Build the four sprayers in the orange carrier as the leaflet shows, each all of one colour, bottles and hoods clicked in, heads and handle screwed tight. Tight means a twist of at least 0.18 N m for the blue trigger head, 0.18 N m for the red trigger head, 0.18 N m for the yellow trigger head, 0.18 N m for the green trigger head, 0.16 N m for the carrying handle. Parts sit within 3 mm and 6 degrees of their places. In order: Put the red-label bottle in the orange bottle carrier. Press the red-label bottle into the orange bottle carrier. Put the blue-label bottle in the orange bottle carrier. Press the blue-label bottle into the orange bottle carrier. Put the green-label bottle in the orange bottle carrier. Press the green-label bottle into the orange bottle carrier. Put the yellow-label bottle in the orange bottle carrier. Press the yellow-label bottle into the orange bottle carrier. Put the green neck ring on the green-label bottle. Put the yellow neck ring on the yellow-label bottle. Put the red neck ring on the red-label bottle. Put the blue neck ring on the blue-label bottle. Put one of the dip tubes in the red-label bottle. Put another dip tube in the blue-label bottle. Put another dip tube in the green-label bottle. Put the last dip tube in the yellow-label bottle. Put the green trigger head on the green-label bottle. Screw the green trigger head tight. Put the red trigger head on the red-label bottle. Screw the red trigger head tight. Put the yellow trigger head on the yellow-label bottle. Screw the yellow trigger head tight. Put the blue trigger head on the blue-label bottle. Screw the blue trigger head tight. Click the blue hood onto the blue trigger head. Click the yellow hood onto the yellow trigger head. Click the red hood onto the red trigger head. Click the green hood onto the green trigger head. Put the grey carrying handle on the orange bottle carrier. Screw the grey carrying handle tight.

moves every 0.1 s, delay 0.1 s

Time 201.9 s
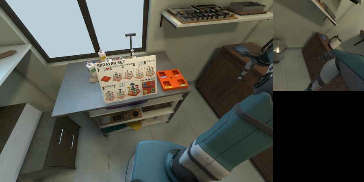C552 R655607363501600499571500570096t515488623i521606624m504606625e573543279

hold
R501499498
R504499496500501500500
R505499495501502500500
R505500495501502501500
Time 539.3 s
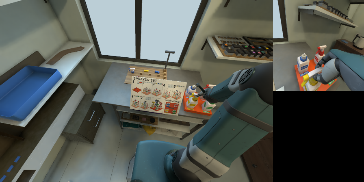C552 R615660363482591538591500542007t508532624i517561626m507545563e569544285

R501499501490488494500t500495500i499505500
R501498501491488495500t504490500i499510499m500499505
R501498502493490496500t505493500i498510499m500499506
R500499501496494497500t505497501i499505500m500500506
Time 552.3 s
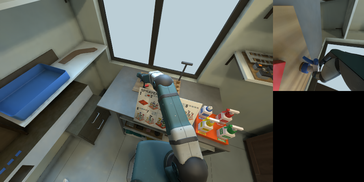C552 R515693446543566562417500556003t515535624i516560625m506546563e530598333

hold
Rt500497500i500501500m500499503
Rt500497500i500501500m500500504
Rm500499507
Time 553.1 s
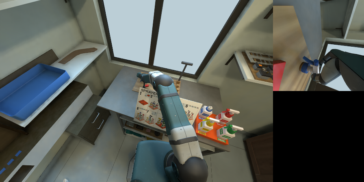C552 R515693446543566562418500557011t515529624i516565625m506544570e530598333

Rm500500502
R500499500498502503500
R500498501494504505500
R500497502491506507500m500501501
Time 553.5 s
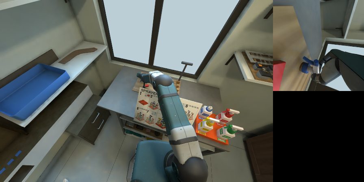C552 R515693446542567561418500557010t515529624i516565625m506543574e530598333

R500498502490508508500
R500498502491508508500
R500498501492506506500
R500498501495504504500
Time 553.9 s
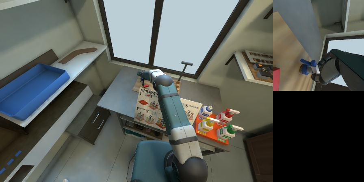C552 R515693446540579547424499565011t515529624i516565625m506544575e530599334

hold
R500500500
Rt500502500i499498500
Rt500504500i500497500
Ri500497500
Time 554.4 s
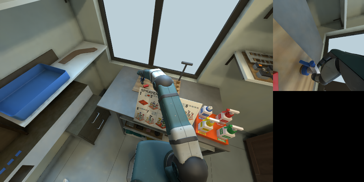C552 R514693446539582542427500568010t515529624i515565625m506544575e530599334

Rt500503500i500496500
Rt500503500
Ri500496500
Rt500499500i500499500
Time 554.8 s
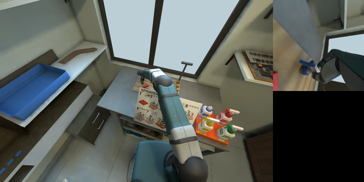C552 R514692446539582542427500568005t515533624i515561625m506544575e530599334

Rt501505498i501494498m500500498
Rt501512496i502489496m500500497
Rt501515495i502487495m500500497
Rm500500497
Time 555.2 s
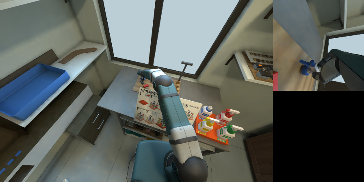C552 R514692446539582542427500568003t516534624i516559625m506544573e530599334

Ri502487495m500500497
Rm500500497
Rm500500497
Rm500500497
R500499500
R501491499m500500497
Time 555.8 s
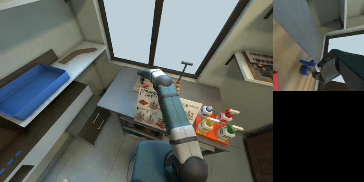C552 R514692446539582542427500568002t515535623i516558625m507544567e530599334

R502481498
R509475492500501500500m500500497
R518474484499502500500
R527473476499504500500
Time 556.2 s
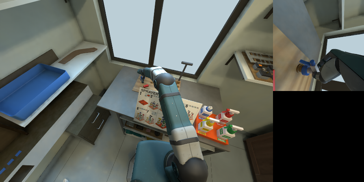C552 R516686445539582542427500568002t515535623i516558625m507544564e531593332

R533471472500504500500
R536471469500505500500
R538472468499506500500
R540474467499506500500
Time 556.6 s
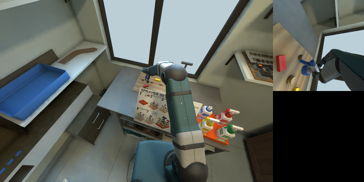C552 R528674433541582540431499572002t515535623i516558625m507544563e537575325

R541476466499506500500
R541479465499507500500
R542482465499507500500
R543485465499507499500
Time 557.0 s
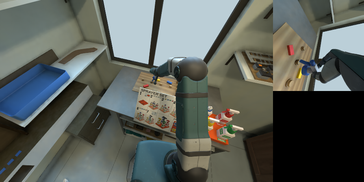C552 R544664419544582536438499578002t515535623i516558625m507544563e543560314

R544487464499508499500
R545489464499509500500
R545491463499509500500
R545493463500509500500
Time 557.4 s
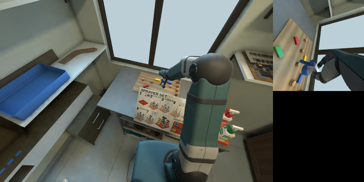C552 R561658404548582531447500585002t515535623i516558625m507544563e549551303

R545494463500510500500
R545495463499510500500
R545495463499510499500
R546495463499511499500
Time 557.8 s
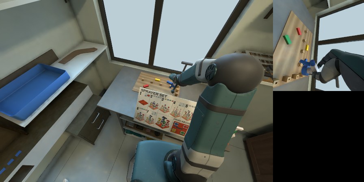C552 R579656388551582524459499591002t515535623i516558625m507544563e554545293

R546495463500512500500
R546495463500512500500
R546495463499512499500
R546494462499512499500
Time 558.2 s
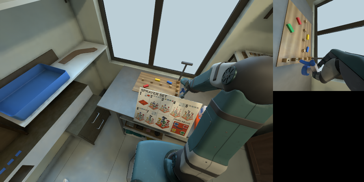C552 R596654373554582516474499596002t515535623i516558625m507544563e558541284

R546495462499513500500
R546495462500513500500
R547494462500513499500
R545494463499513499500
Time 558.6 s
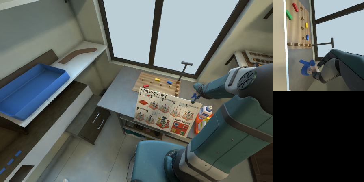C552 R614651357556583505491500600002t515535623i516558625m507544563e560539277

R542495465499512500500
R534496472500510500500
R525498480500507499500
R515503488
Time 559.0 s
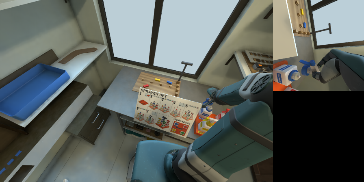C552 R629649344556583496507500600002t515535623i516558625m507544563e562538272

R507508494
R503508498499501500500
hold
hold
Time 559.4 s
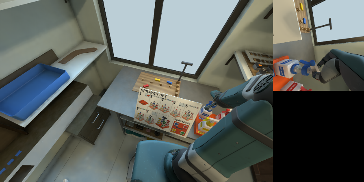C552 R633652341557582494510500599002t515535623i516558625m507544563e565539273

hold
R502506502497501504500
R505512504495502507500
R506514505495502507500
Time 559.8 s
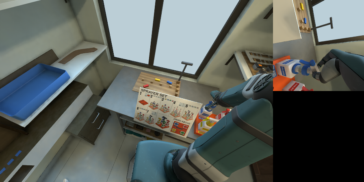C552 R634653341553584491511503599002t515535623i516558625m507544563e566539274

R503513504496501505500
R500508500498501503500
R498504498501501500500
R496502496504500496500
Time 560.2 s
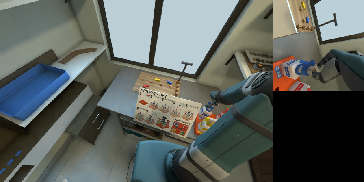C552 R635658342548587486513508599002t515535623i516558625m507544563e569542278

R495502496507499493500
R496503497507500493500
R498504497505500495500
R499504498
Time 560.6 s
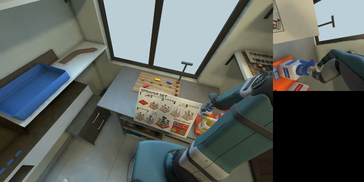C552 R633659341555583494513499599002t515535623i516558625m507544563e569541278

hold
R500501500500500500500
hold
Rt502510497i502490497m500501500
Rt501503499i501497499m500501500
Rt500499500i500501500m500499500
Rt500497500i500503500m500499500
Rt500497500
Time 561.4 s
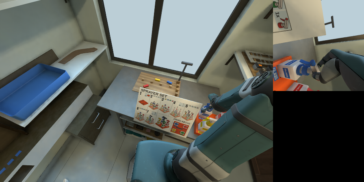C552 R633659340556583495513497599004t515533623i516560625m507544563e569542278

R500501500i500502500
Rt500498500i499502500m500500502
Rt500498500i499503500m500499505
Rt500498501m500500504
Rt500498501m499500507
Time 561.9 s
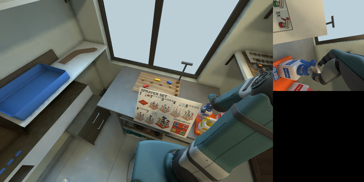C552 R633660340556583495513497599009t515530623i515564625m507544565e570542278

hold
Rt500499500i500501500m500500505
hold
R500498500m500500502
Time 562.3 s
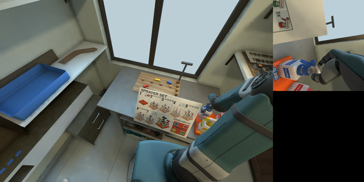C552 R633660340556583495513497599011t515528624i515566625m506543572e570542278

R500490500
R500482500t500505500i500496500
R499482498501502502500
R499487497501504505500i500496500
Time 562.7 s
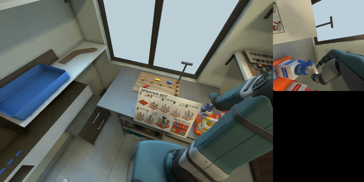C552 R633656340556583495513497599011t515529624i515566625m506543574e567540276

R499494495502508508500t500504500i500496500
R498497494503510510500i500496500
R498499493504512511500t500504500i500496500
R498499493504512512500t500504500i501496500
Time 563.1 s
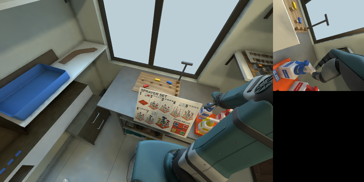C552 R632653338547588493523496597003t515534624i516560625m506543574e564539272

R498499492503513512500t500504500i501496500
R498499492503513511500t500504500i501496500
R497500492503513511500t500504500i500496500
R497500492503512511500t500504500i500496500
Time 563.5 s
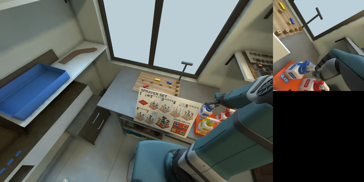C552 R630652335529595491541496591000t515539624i517555625m506543574e564538270

R498500493502511509500t500502499i500498499
R499500494502510507500t500508497i501492497m500500499
R499505497501506504500i501492497m500500497
R499510500t500504499i500496499
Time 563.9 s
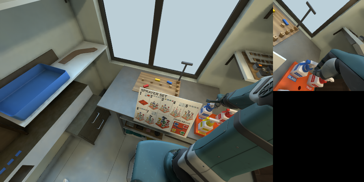C552 R629653332515598491556500583000t515542624i516553625m506543574e563538269

R499513501500500500500i501496499m500500497
R499513501m500500497
R499509500
hold
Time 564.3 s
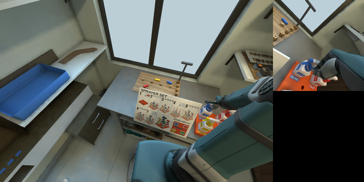C552 R628657333513599491557500582000t515541624i517553625m506543570e566539271

Ri500496499
hold
R499500501t501503499
R496500503500499500500i501497499
R493501506500498500500
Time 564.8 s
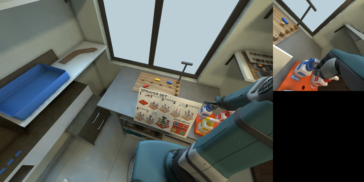C552 R628658333513599491557500582000t515541624i516553626m506543569e566539272

R491501511500496500500
R490500516500495500500
R493500523500495500500
R497501528500495500500
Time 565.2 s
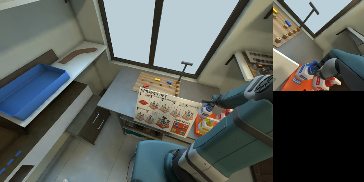C552 R625659337514599492553500585000t515541624i517553626m506543569e566539274

R506501530
R515500527
R522500520500501500500
R527500512500503500500
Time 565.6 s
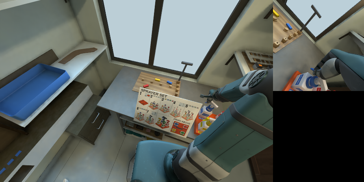C552 R627659348514599492549500587000t515541624i517552626m506543569e569542280

R530500502500504500500
R530500493500506500500
R526500484501506499500t500507497i501493497
R521500476501506499500t501512495i502489495m500501498
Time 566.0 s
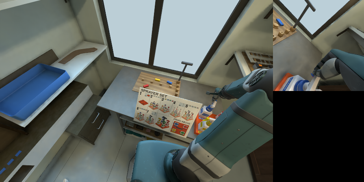C552 R639659350513599491554501584000t516541624i517553626m506543569e575545283

R512501471500506500500t501514495i502487495m500500497
R504501469500505500500t501515494i502485494m500500497
R494501469500504500500t501514495m500500497
R485500472t501514495
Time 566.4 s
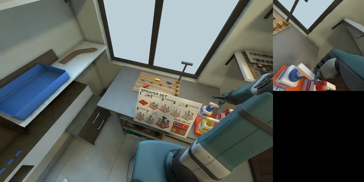C552 R644659339512599490561500579000t515543623i518552626m506544566e576544278

R477500479t501510496i501488495m500501497
R473500487500498500500t501502499i500497499
R471501497499496500500t501500499i500498499m500501500
R471501506499494500500m500500503
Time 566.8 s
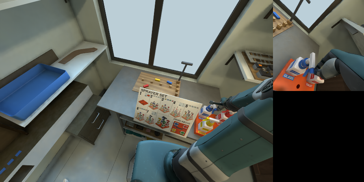C552 R636659330513599491562500579000t515543624i517553626m506545563e570540273

R473501515500493500500t501504498i501495498m500499504
R478501523500493500500t501510496i502490496
R486501529500493501500t501515495i502485494m501500500
R495501532500494501500m500501498
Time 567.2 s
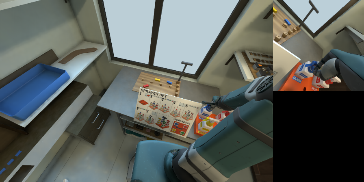C552 R625659335514599492554499584000t515542623i518552625m506544566e566539274

R505501531500496500500t502514495
R514500528m500501498
R522500522500501500500t502511496i501489496m500500497
R527500514500503500500t501502499i500498499m500500497
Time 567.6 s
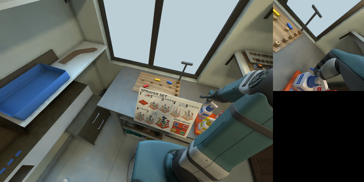C552 R627660348514599492549500587000t514543623i518551625m506545564e569542280

R530501503500504500500t501501499i500499499m500500501
R530500494501506500500t501504499i500496499m500499504
R527500485501506500500t501509497i501491497
R522500478500506499500t502513496i502487495m500500501
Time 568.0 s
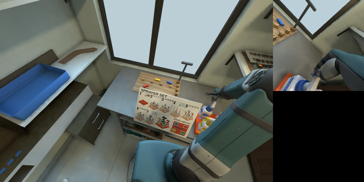C552 R638660350513599491554501584000t515542623i517553625m507545564e575546283

R513501472500506500500t502514495i502486494m500501498
R505501469500506500500t502514495i502485494
R495500469500504500500t502514495i501485493
R487500472500502499500m500500499
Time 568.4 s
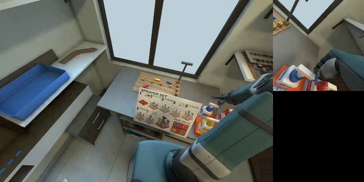C552 R644660340512599490561500579000t515544623i520552626m507545564e576545279

R479501478t502509496i498489495m500500498
R473501485500498500500t502501499i499497499m500501497
R470500495499496500500t502500499i500498499m500500501
R471500503499495501500t502500499m500499504
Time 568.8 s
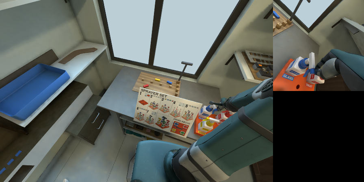C552 R636660331513599491562499579000t513544623i518553626m507545562e571541274

R478501510500495501500t502504499i501495498m500498505
R485501512500495500500t502510497i501489496m500499503
R491501511t503514495i502485494m500501500
R495500508500498501500t503514495m500501498
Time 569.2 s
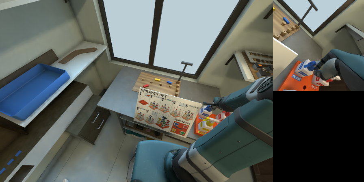C552 R627661333514599491556500583000t514543623i518552625m507544566e567539273

R499498503i501486494
R502495498500501500500m500500498
R503487496t502509497i498490496m500501497
R503481497500501500500t502504498i498495498m500500498
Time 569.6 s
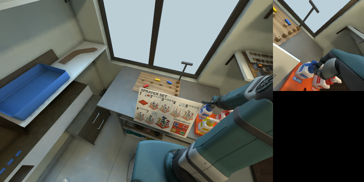C552 R626660334513599491555500584000t514544623i521551625m507545564e566539273

R505485502t502498499i498500499m500499501
R508495506499499499500t501486501i497511501m500498507
R510500509499498499500t501479501i497520501m500500508
R509500509499498499500m500501508
